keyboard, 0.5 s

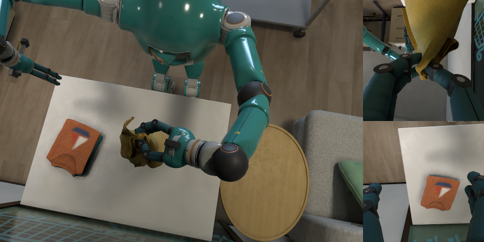R -526 876 352, 0 100 0, 99 0 -17, 126, tips 0 -75 146, 12 74 147, -12 74 147. L -100 626 94, -81 51 29, -33 1 -94, 0, tips 0 6 147, 12 -8 147, -12 -9 147. Base. Camera 1179, -1 98 21, 100 1 0

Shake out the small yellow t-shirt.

L> a2 r9 s14
